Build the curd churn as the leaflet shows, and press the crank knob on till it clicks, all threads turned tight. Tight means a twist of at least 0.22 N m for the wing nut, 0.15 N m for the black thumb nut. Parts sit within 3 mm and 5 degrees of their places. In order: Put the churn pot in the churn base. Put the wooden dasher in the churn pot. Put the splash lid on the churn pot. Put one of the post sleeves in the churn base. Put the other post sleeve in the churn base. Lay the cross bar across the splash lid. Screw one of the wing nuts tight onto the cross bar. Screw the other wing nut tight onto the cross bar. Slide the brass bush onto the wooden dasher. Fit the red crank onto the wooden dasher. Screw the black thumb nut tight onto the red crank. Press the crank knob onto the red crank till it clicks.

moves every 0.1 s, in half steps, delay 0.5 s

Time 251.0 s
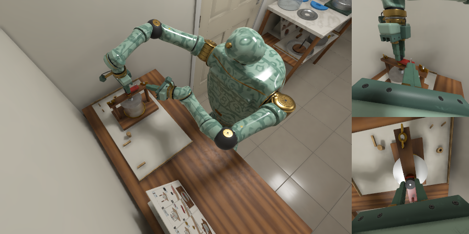C561 R430694401499600499435500576024e469645461 L458686401409514539541525588000e547671319

hold
L502498501
hold
hold
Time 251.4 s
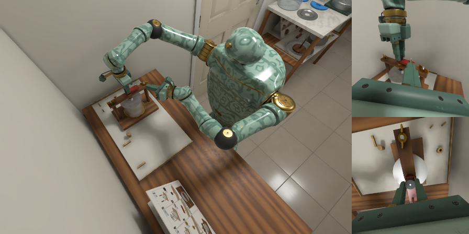C561 R430694401500600499435500576024e469645461 L458686401409514539541525588000e547671319

R503498499500500500512
hold
R502498501
hold
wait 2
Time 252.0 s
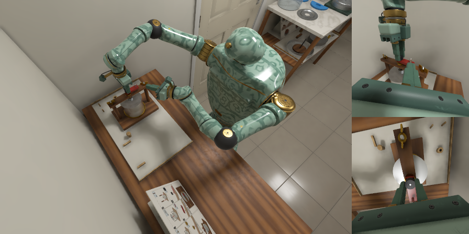C561 R430694401500600499435500576029e469645461 L458685402409514539541525588000e547671319

R502472501 L517502475498492488500
R502450494 L535504447495482474500
R501458466498506504500 L550506427494474467500e532418474
R496482436495510507504 L559508414493468458500
R491512412494512508500 L567510400496462451500
R489536400492514510503e492528425 L574512394498458447500
